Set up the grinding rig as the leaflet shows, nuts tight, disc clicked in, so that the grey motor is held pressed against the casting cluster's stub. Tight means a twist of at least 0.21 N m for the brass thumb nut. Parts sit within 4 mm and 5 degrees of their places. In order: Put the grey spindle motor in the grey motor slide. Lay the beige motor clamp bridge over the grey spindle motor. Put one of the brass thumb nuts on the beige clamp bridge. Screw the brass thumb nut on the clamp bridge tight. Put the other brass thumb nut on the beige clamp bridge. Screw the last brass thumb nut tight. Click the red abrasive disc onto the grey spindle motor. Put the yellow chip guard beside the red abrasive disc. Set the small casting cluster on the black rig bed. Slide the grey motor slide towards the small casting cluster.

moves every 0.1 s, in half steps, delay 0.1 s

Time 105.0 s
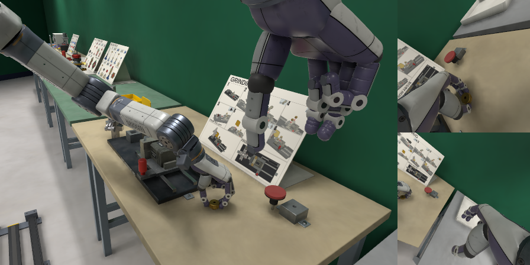C523 R519523312500600500587500549071t515504624i523590626m506590625r490541566l478539559e449459235 L510611399500600500400500493024t515475625i524436626m506436625r490460566l478461559e418554447

Lm500504500
Lt500494499i499502500m500501499
L499500498498500501500t501488498i499504499m500502498r500500497l501500498
L497500497t501487497i499505499m500503498
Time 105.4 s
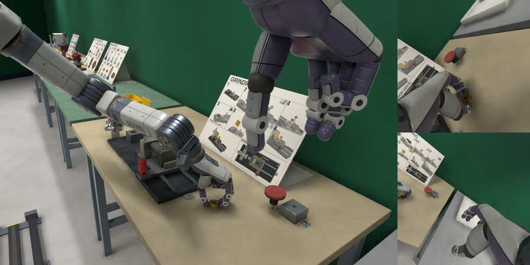C523 R519523312500600500587500549071t515504624i523590626m506590625r490541566l478539559e449459235 L510611399500600500400500493023t515475624i524436625m506438625r490460566l478461559e418554447

L499498498t501487497i499506498m500505498r500500497l501499497
Lt501486496i499507498m500507497r500500497
Lt501486496i499508498l501500498
Lr500500497l500500498
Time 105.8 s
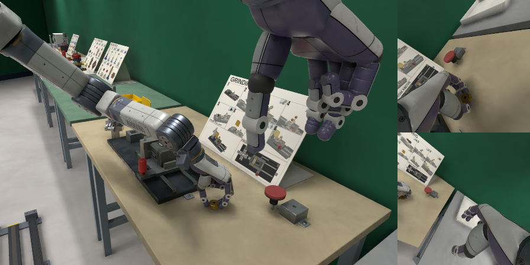C523 R519523312500600500587500549071t515504624i523590626m506590625r490541566l478539559e449459235 L509611399500600499400500493021t515472624i523436625m507437625r490460562l479460556e418554447

Lm499507497l500500498
Lr500499497l500500498
hold
L500498500r500499498l500499498
L500488500
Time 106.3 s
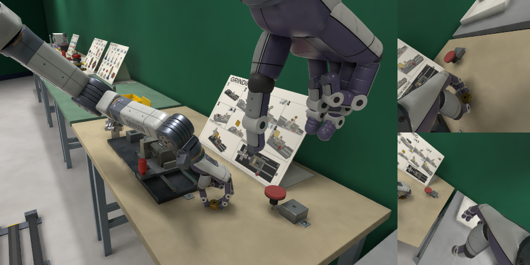C523 R519523312500600500587500549071t515504624i523590626m506590625r490541566l478539559e449459235 L510611399500600499400500493021t515472624i524436625m506438625r490459558l479460553e418554447

L498476501
L491460508500496500500r500499499l500499499
L480448517501488502500t501485496i499509497
L462440536501478502500t501483495i499510497m500508497e481486536
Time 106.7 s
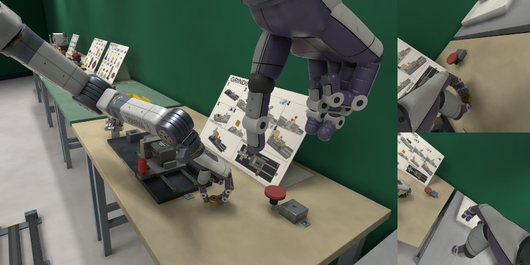C523 R519523312500600500587500549071t515504624i523590626m506590625r490541566l478539559e449459235 L509606400500600500400500492021t515472624i524436625m506438625r490459557l478459552e418553449

L444432552500470500500t502480494i498511496m500509496r499499499
L431428563500464500500m500510496
L425426569500460503500
L420428575501458502500t502479493
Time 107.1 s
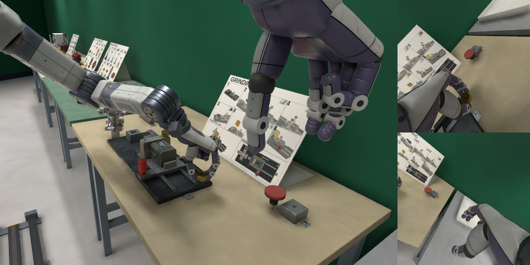C523 R519523312500600500587500549071t515504624i523590626m506590625r490541566l478539559e449459235 L499592409500600500404500473020t515472624i523436625m506438624r490458556l478458551e411551458

L416438577501458502500e449482548
L411450581501456502500e444480549
L408460583500456503500
L406472584500458503500
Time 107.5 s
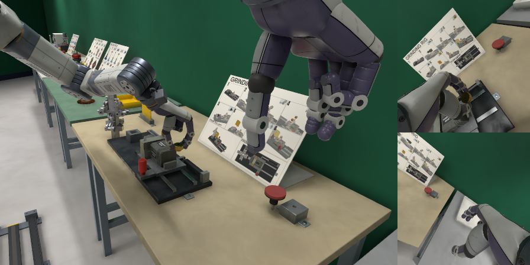C523 R519523312500600500587500549071t515504624i523590626m506590625r490541566l478539559e449459235 L481579425501600500416500445020t515472624i523436625m506438625r490457556l478458551e400548468

L411480583501460502500
L419490574501464502500
L431498563501470502500
L449512548500478503500e448478522
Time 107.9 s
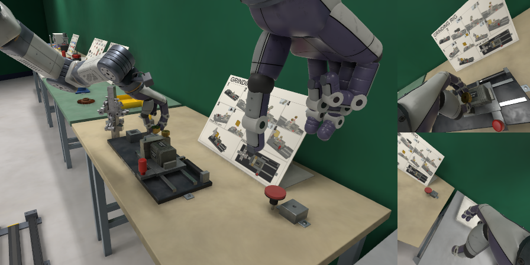C523 R519523313500600500587500549071t515504624i523590626m506590625r490541566l478539559e449459235 L463574442501600500435500424020t515472624i523436625m506438625r490457556l478458551e385544476

L467522532500486503500e464484513
L483524514501492502500e481494506
L494522505e492502499
hold
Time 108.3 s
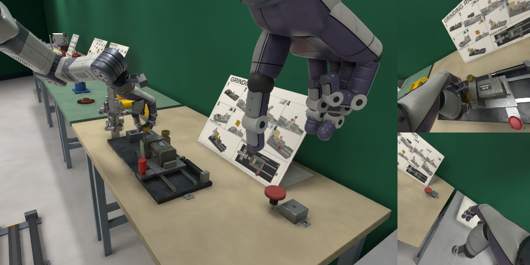C523 R519523313500600500587500549071t515504624i523590626m506590625r490541566l478539559e449459235 L455578449500600500444500417020t515472624i523436625m506438625r490457556l478458551e376541479

L500506500
hold
hold
hold
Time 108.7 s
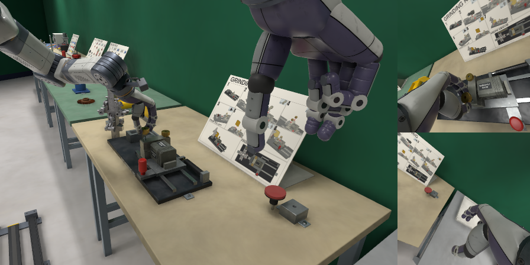C523 R519523312500600500587500549071t515504624i523590626m506590625r490541566l478539559e449459235 L455579449499600501445500417020t515472624i523436625m506438625r490457556l478458551e376541479

hold
L499504498499500498500
L499506498
L497506500
L498508501t501484496i499508498m499507498
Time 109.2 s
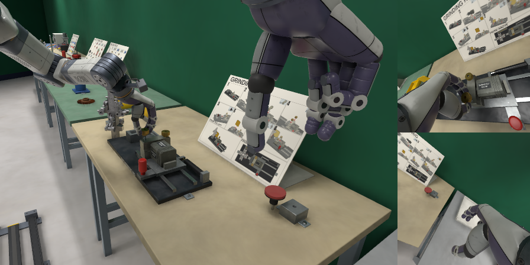C523 R519523312500600500587500549071t515504624i523590626m506590625r490541566l478539559e449459235 L455580449500600500445500417020t515472624i523436625m506438625r490457556l478458551e375541479

L500510500t501487497i500507498m499505498
L500510500t501490497i500506498m500504498
L500510500t500493499i500504499m500503499
L500512500t500495499i499503499m500502499
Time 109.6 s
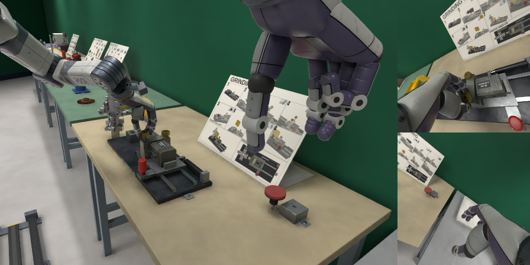C523 R519523312500600500587500549071t515504624i523590626m506590625r490541566l478539559e449459235 L455582449500600500445500417021t515473624i524436625m506438625r490457556l478458551e374542478

L499514498t500493499i499505499m500504499
L499510498497500500500t501492498
Lm500505498
Lt501494499
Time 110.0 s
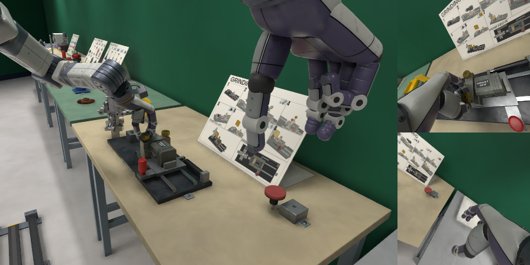C523 R519523313500600500587500549071t515504624i523590626m506590625r490541566l478539559e449459235 L455585449500600499445499417021t514472624i524435625m506437625r490457556l478458551e374542478

Lt501495499m500504498
hold
L500498497500504500500t501493498m500505498
L500498497500524500500t501489497i499508497m500507497
L500498497500548500500t501488497i498509497m500508497
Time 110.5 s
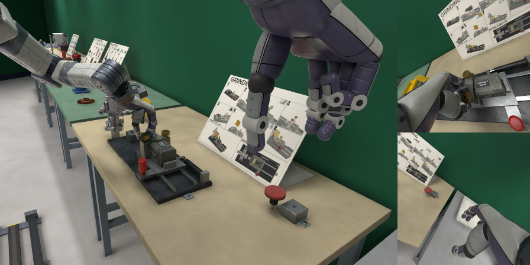C523 R519523313500600500587500549071t515504624i523590626m506590625r490541566l478539559e449459235 L455585449500600499443499418021t514472624i524435625m506437625r490457556l478458551e373542478

L500498497500578500500t502486496i498509497
L499498496499602498500t502483495i498510497m500509496
L497500497499610498500t502482495i499511497
L496500495499610498500m499510496e464404529
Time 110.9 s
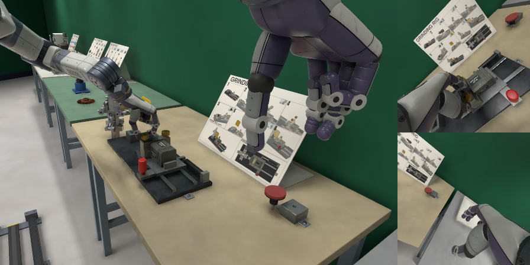C523 R519523313500600500587500549071t515504624i523590626m506590625r490541566l478539559e449459235 L455585449499600500407499463020t515472624i523435625m506437625r490457556l478458551e364529485

L498498494499594498500e487422522
L496498495499580498500e502440514
L497498497497572500500t503485496m500509497
L497498497497570500500t503487496i498510497m501508497
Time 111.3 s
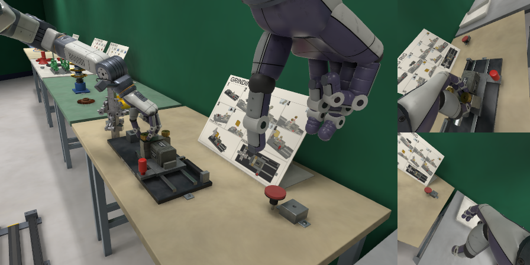C523 R520523313500600500587500549071t515504624i523590626m506590625r490541566l478539559e449459235 L455585449499600500404499526019t514471624i524436625m505437625r490457556l478458551e360513489

L497498497499568498500t503488497i498509497
L496498498499570498500t502489497m501506497
L496498498499576498500t502490498i498508498
L497498497500588500500
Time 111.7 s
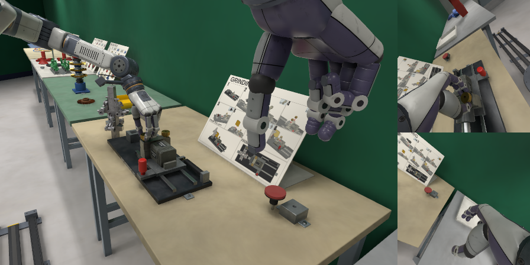C523 R520524313500600500587500549071t515504624i523590626m506590625r490541566l478539559e449459235 L455585449500600500427500569020t515472624i524435625m506437625r490457556l478458551e363513490

L497498497498600501500t501489497m500508497
L496498498498608501500e581534490
L496498498498612501500
L496498498500614500500t502489498m500506498
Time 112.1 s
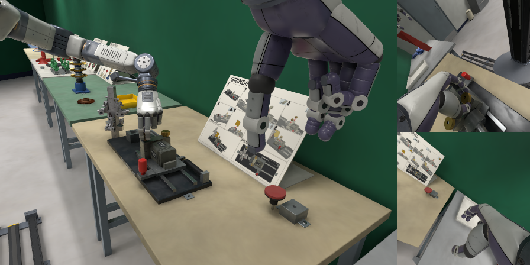C523 R520524313500600500587500549071t515504624i523590626m506590625r490541566l478539559e449459235 L455585449500600500491500600021t514472624i524436625m506437625r490457556l478458551e376520489

L496498498500612500500e595512478
L497498500500614500500
L498498501500608500500t502492498i500504499m500503499e580498476
L498498501501588502500t500497500i500501500m500501500
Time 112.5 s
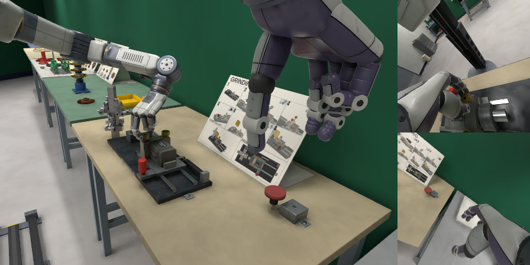C523 R520523312500600500587500549071t515504624i523590626m506590625r490541566l478539559e449459235 L455585449501600499566500575021t515473625i523437625m506438625r490457556l478458551e395523484

L498500501501562502500t499501500i500498500m500498500e540486489
L498502501501518502500t499503500i500496500m500496500e516482500
L501504502500474500500t499503500m500496500
L501504502500428500500i500497500
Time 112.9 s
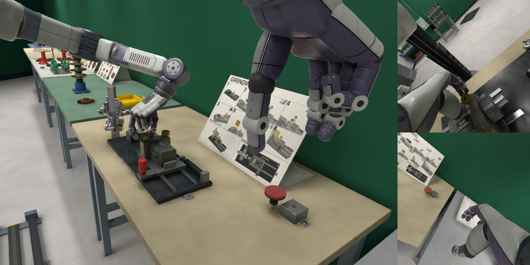C523 R519523312500600500587500549071t515504624i523590626m506590625r490541566l478539559e449459235 L455585449500600500586500551026t514476625i524434625m506435625r490457556l478458551e404521482

L500502500500400500500m500498500r500501502l500501501
L500500500500388500500t501499499i500499500m500498500r501503503l500500503
L500500500500382500500i500499500m500498500r500502506l500501503
L500498500499382498500r500501504l501502506
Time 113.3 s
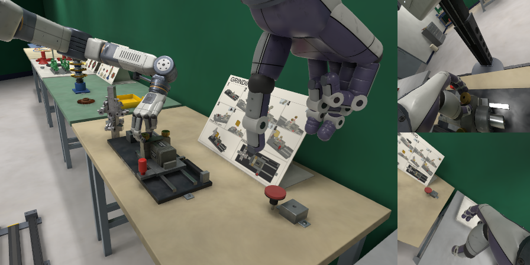C523 R519523313500600500587500549071t515504624i523590626m506590625r490541566l478539559e449459235 L455585449500600500533500595029t514476625i524432625m506432625r490460558l478459553e392521486

L499498498499384498500r500500503
L500498500499386498500r500500502l500500503e408460517
L500500500499390498500r500500502l500500502
L500498500499406498500r500500502
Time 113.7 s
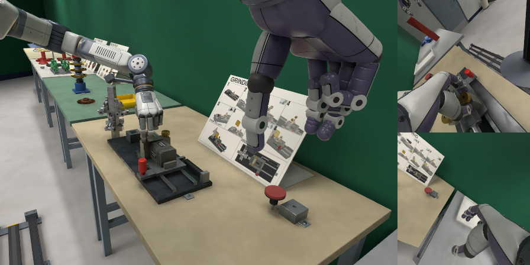C523 R519523312500600500587500549071t515504624i523590626m506590625r490541566l478539559e449459235 L455585449499600500453499589030t515476624i524431625m506431625r490460563l478460558e373516490

L500498497499420498500r500500502
L500498497499430498500r500500502
L500500497499432498500
L500500497500432500500e480510496
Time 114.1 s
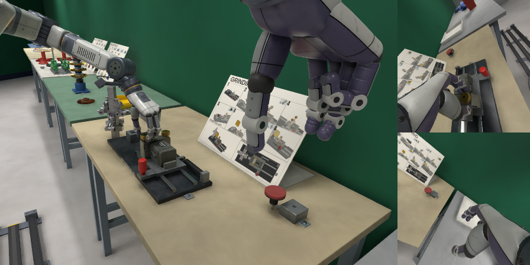C523 R519523312500600500587500549071t515504624i523590626m506590625r490541566l478539559e449459235 L455585449499600500413500550030t515476624i524431625m506431625r490460565l478461559e363511490

L500498497500432500500e481526493
L500500500500428500500e489544488
L501500502502414499500e497568481
L503500500502400499500
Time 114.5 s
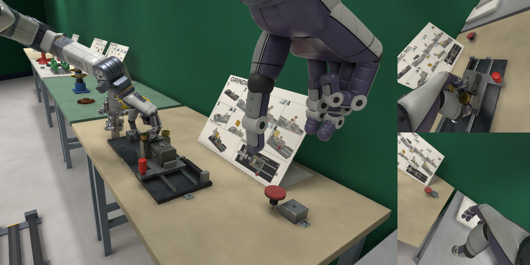C523 R519523312500600500587500549071t515504624i523590626m506590625r490541566l478539559e449459235 L455585449499600499400499501030t515476624i524431625m506431625r490460566l478461559e360515489

L501498502500390500500
L501498502501390502500t500496500i500505500m500505500
L500500500501408502500
L502500499501436502500
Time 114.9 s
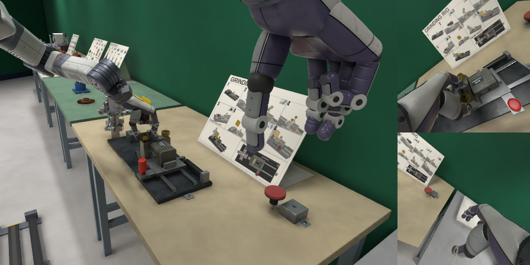C523 R519523312500600500587500549071t515504624i523590626m506590625r490541566l478539559e449459235 L455585449501600498426500432025t515474624i524433625m506433625r490460566l478461559e366534483

L502500499503484503500t501500500i500501500m500501500
L499502498503534503500t502488497i499506498m500506498r500499499l501500499
L497502500501576502500t503475492i498512496m500511495r500500497l501500497
L497502500500600500500t503469487i498515494m499515493
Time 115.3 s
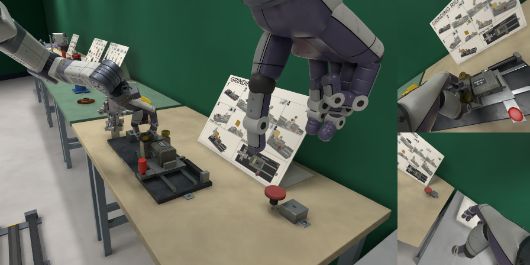C523 R519523312500600500587500549071t515504624i523590626m506590625r490541566l478539559e449459235 L455585449500600500427500432021t516472624i524436625m506436625r490460565l479461559e370539480

L499500498498610501500t502471489m499513494r500500497
L499500498497608500500i498515495m500514494r500500497l501500498e468404530
L500500500499596498500t501474490l501499498e489418523
L500500500497580497500t500477492i498512497m500512496r500500497l500499498e503438516
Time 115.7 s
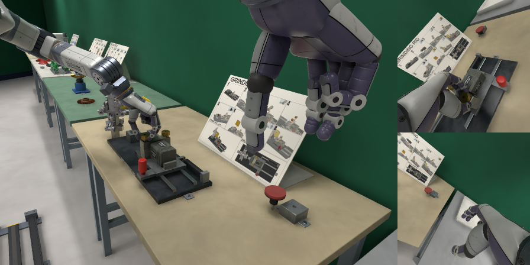C523 R519523313500600500587500549071t515504624i523590626m506590625r490541566l478539559e449459235 L455585449499600500400499500019t516470624i524437625m506436625r490460561l479461555e360520488

L500500500499570498500t500480493i498510497m500510496l500500498
L501500502499566498500t500484495i498508498m500508497r500499497l500500498
L501500502499568498500t499487496i498506498m500507497l500499498
L501500502500570500500t498494499i499503499m500504499r500499498l500499498
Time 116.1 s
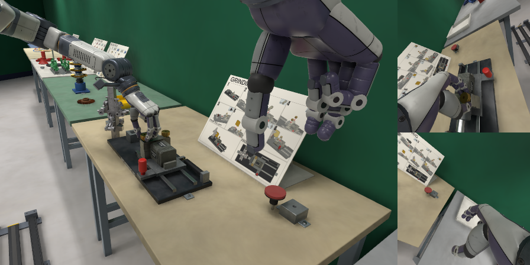C523 R519523312500600500587500549071t515504624i523590626m506590625r490541566l478539559e449459235 L455585449500600500413500549020t516471624i524437625m506436625r490460558l479460553e361512490

L501500502500574500500r500499498
L501500502500586500500t499491498i499505499l500499499
L500500500499598498500t499487496i499507498m500507497r499498499
L502500499500608500500
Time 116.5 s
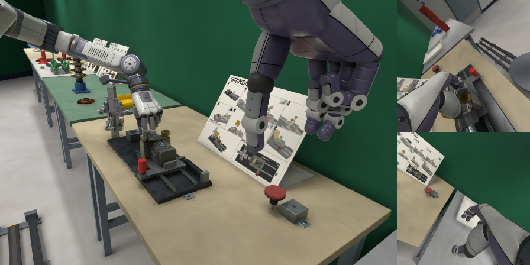C523 R519523312500600500587500549071t515504624i523590626m506590625r490541566l478539559e449459235 L455585449500600500453500588021t516472624i524436625m506435625r490458556l478458551e368516490

L502500499500614500500e595532484
L502500499500614500500t499487496
L502500499501614502500t500483495i498508498m500508497e599514477
L502500499501616502500t500482495
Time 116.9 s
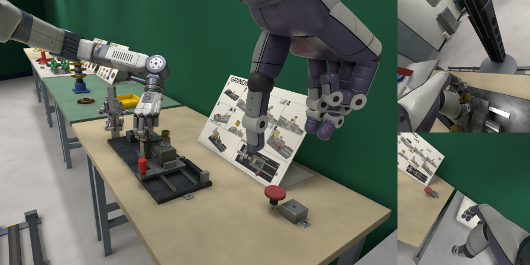C523 R519523313500600499587500549071t515504624i523590626m506590625r490541566l478539559e449459235 L455585449501600499530501595020t515472624i524437625m506436625r490457556l478458551e385522487

L502498499501610502500t500487496i499506498m500506498e585500473
L502498499501590502500t500496499i500502499m500502499
L500498497503566500500t499501500i500499500m500498500e548490485
L500498497503536500500t499504500i500497500m500496500
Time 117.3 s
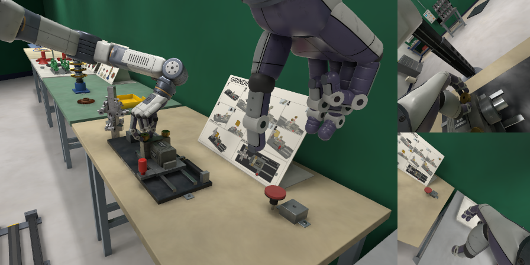C523 R520523313500600499587500549071t515504624i523590626m506590625r490541566l478539559e449459235 L455585449500600498584501553021t517472624i525436625m506436625r490457556l478458551e402523482

hold
hold
Lt499500500i500498500m500499500r500500501l500500501
Li500498500m500499500r500502504l500502504
Li499498500r500501503l500501503
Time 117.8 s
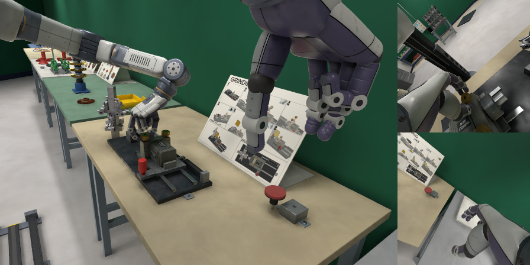C523 R519523312500600500587500549071t515504624i523590626m506590625r490541566l478539559e449459235 L455585449500600499589500545028t516476624i524433625m506432625r490457556l478458551e405522481

L500500500500496500500m501499500r500502506l501502505
L500500500500476500500l500500503
L498502501500448500500r500500504l500500503
L498502501500420500500r500500502l500500502
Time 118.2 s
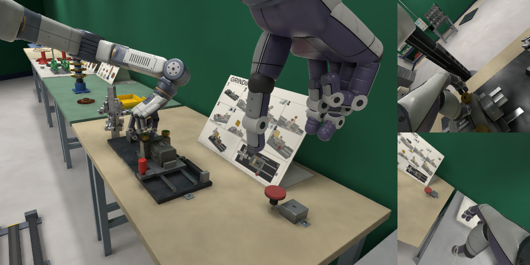C523 R519523312500600500587500549071t515504624i523590626m506590625r490541566l478539559e449459235 L455585449500600499586500551029t515476624i524431625m506431625r490460562l478460556e404522481

L498500501500398500500r500500502e430492527
L498498501500388500500r500500502
L500498500500388500500l501500501
L500500500499386498500r500500501
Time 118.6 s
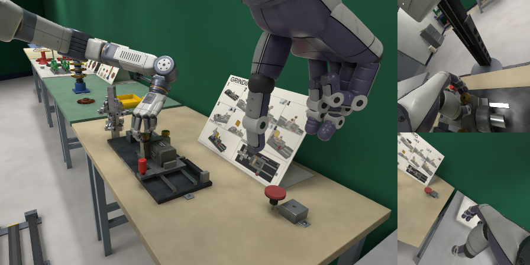C523 R519523313500600500587500549071t515504624i523590626m506590625r490541566l478539559e449459235 L455585449500600500536500593029t515476624i523431625m507431625r490460565l478460558e391521486

L500500500499386498500e405466519
L498500501499390498500l500501501
L500498500499396498500
L499498498499410498500
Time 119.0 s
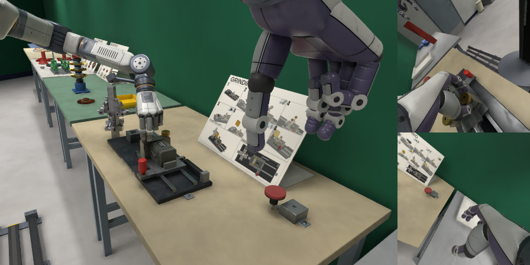C523 R519523312500600500587500549071t515504624i523590626m506590625r490541566l478539559e449459235 L455585449499600500458499591029t515476624i523431625m507431625r490460566l479461559e372516490

L499498498499424498500
L499500498500432500500
L500500497500434500500
L500500497500434500500e483510496
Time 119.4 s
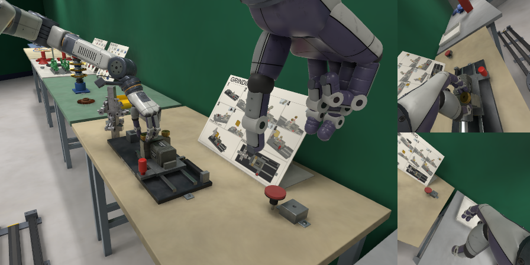C523 R519523312500600500587500549071t515504624i523590626m506590625r490541566l478539559e449459235 L455585449499600500415500553029t515476624i523431625m507431625r490460566l478461560e363511490

L502500499500432500500e483528493
L502500499500426500500e489548488
L501500502502412499500e501564483
L501500502502398499500
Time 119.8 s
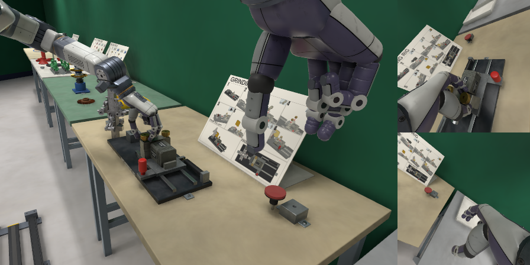C523 R519523312500600500587500549071t515504624i523590626m506590625r490541566l478539559e449459235 L455585449499600499400499507029t515476624i523431625m507431625r490460566l478461560e360516489

L503498500500390500500
L503500500501392502500t500496500i500504500m500505500
L500500500501408502500
L499500498503440503500t500496500i500504500
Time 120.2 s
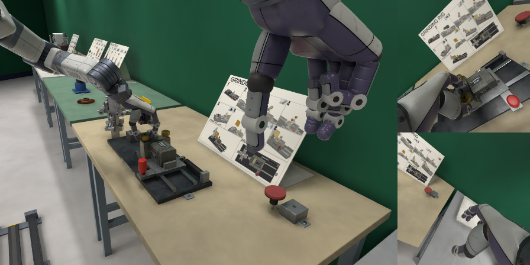C523 R519523312500600500587500549071t515504624i523590626m506590625r490541566l478539559e449459235 L455585449501600498422500437028t515475624i523432625m507432625r490460566l478461560e367534483

L499502498503492503500t501494499m500502499l501500499
L500502500501540502500t502482495i499508498m499508497r500500497l501499498
L498502501500578500500t503471489i498513495m499514494l501500497
L500500500500602500500t503471488i498514495m499514494r500500497l501500497
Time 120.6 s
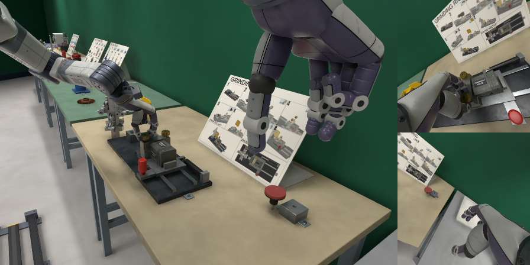C523 R520523312500600500587500549071t515504624i523590626m506590625r490541566l478539559e449459235 L455585449500600499431500428021t516472624i524435625m506435625r490460565l479461559e370538481

L500500500500610500500t502471489i498514495m500514494r500500497l501500497
L500500500498608501500t501473490i498513496r500500497e468410528
L500500500499594498500t501475491m500513495r500500497l500500498e490420522
L500500500497578497500t501478492i498511497m500511496r500500497l500500498
